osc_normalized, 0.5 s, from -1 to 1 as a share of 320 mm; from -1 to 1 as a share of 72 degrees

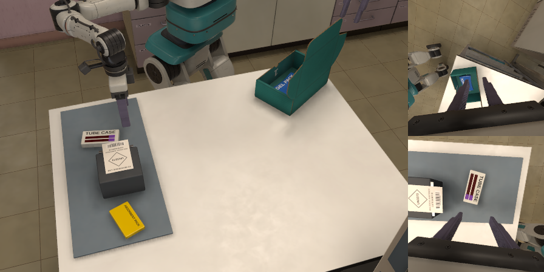R 254 -586 98, 0 1 -100, -79 61 1, 81. L 592 120 250, 0 -26 -97, 100 0 0, 40. Base. Camera 1091 -1145 1030, -46 51 -73, 74 67 0

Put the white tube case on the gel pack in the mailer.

[-0.109, -0.227, -0.125, -0.003, -0.002, -0.070, -0.27, 0.000, 0.000, 0.000, 0.000, 0.000, 0.000, 0.38, 0.000, 0.000, 0.000]
